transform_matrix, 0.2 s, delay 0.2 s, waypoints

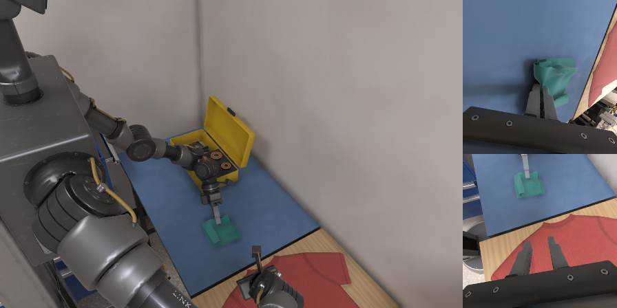R 434 -276 156, 24 57 -79, 97 -17 17, 30. L 501 51 19, -9 -57 -81, -14 -80 58, 4. Base. Camera 88 -672 1072, 41 64 -65, 85 -52 3
right matrix: 0.035 0.971 0.237 0.434 0.807 -0.167 0.567 -0.276 0.590 0.172 -0.789 0.156; gripper: 0.030
left matrix: 0.985 -0.142 -0.093 0.501 -0.170 -0.802 -0.572 0.051 0.006 0.580 -0.815 0.019; gripper: 0.004
base: 0.000 0.000 0.000

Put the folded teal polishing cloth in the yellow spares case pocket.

right matrix: 0.031 0.972 0.231 0.435 0.801 -0.163 0.576 -0.277 0.598 0.167 -0.784 0.156
left matrix: 0.986 -0.142 -0.092 0.499 -0.169 -0.806 -0.568 0.050 0.007 0.575 -0.818 0.017; gripper: 0.000
base: 0.000 0.000 -0.001
